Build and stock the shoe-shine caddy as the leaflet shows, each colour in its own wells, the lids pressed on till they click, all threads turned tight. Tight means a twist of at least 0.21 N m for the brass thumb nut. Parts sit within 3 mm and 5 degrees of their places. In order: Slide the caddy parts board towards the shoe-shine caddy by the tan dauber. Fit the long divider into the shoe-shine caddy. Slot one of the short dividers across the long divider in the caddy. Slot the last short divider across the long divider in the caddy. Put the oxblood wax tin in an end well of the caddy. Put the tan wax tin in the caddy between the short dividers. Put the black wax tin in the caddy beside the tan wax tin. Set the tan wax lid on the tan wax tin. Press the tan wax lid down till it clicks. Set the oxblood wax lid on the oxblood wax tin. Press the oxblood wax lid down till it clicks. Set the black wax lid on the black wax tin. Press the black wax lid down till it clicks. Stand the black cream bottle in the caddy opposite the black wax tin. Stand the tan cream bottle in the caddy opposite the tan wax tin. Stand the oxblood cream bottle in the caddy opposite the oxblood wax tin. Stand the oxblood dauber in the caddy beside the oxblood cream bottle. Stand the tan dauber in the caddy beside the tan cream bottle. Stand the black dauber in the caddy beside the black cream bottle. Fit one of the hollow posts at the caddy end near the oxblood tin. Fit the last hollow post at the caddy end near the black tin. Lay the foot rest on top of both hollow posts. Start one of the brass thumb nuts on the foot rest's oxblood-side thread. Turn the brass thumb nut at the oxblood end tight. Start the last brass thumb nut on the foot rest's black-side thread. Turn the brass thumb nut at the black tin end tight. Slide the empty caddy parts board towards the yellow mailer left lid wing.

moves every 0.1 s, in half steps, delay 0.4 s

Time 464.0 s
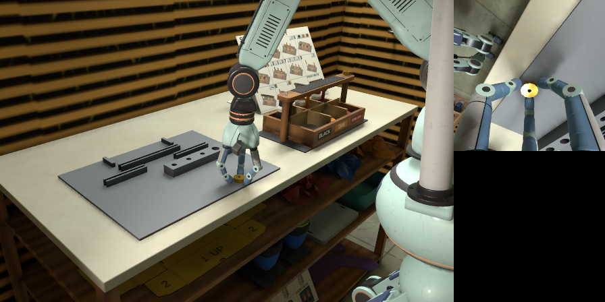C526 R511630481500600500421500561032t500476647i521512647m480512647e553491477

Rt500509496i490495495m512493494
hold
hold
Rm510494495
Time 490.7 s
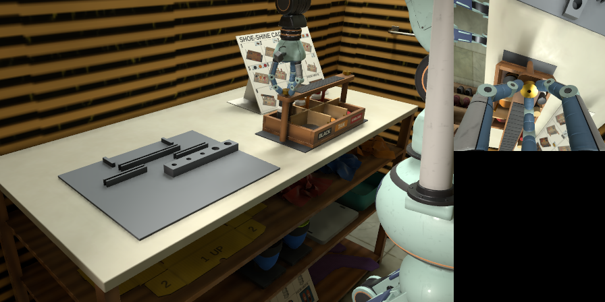C526 R547593550502600499455501589022t500481645i515511645m483509645e587476495

R496500497500608500500
R496500499500610500500
R496500499500608498500
R496500499500608498500
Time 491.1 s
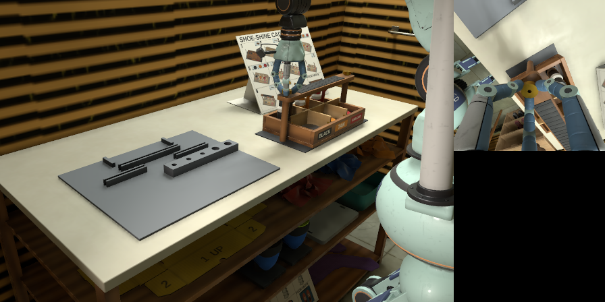C526 R547593550502600499535501594022t500481645i516510645m484510645e587476496

R498500500500608498500
R498500500502610500500t501518491
R498500500502610500500
R498500500500600498500
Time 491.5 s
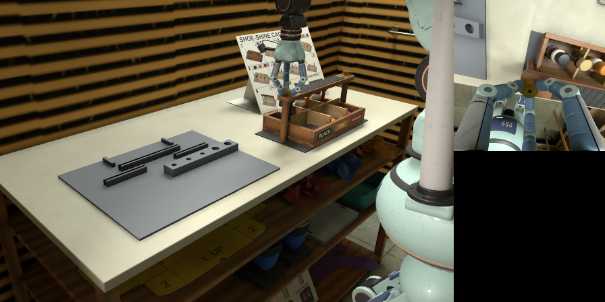C526 R547593550502600498592499539022t500481645i517510645m484510645e587476496

R498500502500564498500
R498500502500522500500
hold
R500500500
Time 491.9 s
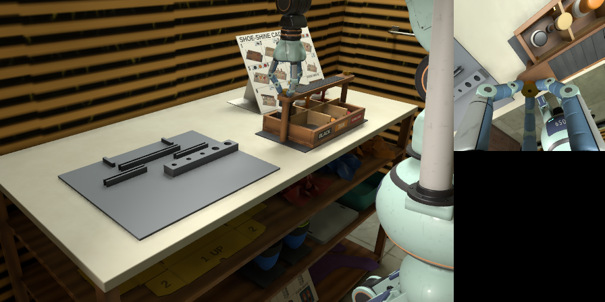C526 R547593549501600499591499459022t500481645i517510646m485510645e587476495

Rt501514493i477488487m520490488
Rt500505498i492496497m507496497
R500498502500492500500t500499500i501500500m499501500
R502500502500454502500t500497500i503501500m497502500
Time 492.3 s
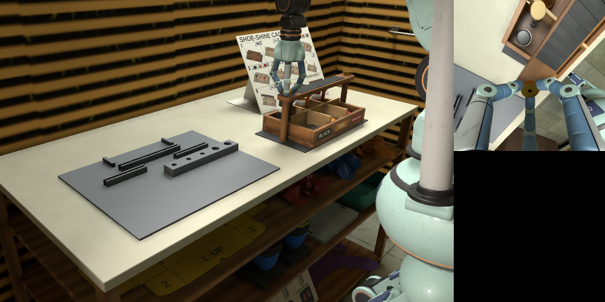C526 R547593550501600498576498435022t500481645i517509646m485510645e587476496

R502500500500412502500t500495500i504502500m496502500
R500500500500394502500t500493500i506503500m494504500
R500500500500392502500t500495501m494503501
R500500500500390500500t500497501
R500500500500390500500
